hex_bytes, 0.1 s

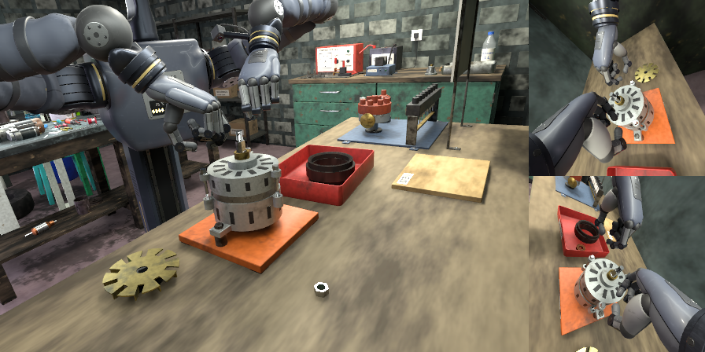R -120 162 536, 1 100 -1, 98 0 21, 5, tips 17 32 107, 18 62 108, 6 44 74, -10 41 66, -21 39 59. L -30 141 654, 0 100 0, 22 0 98, 6, tips 18 -32 106, 18 -62 108, 7 -44 74, -10 -40 66, -21 -39 60. Camera 345, -3 37 93, 100 9 0

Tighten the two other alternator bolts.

8127F182E800800800F1F8008008008008008008008008008008008008008008008407CE86F7F880B851F0F800800800800800800800800800800800800800800800
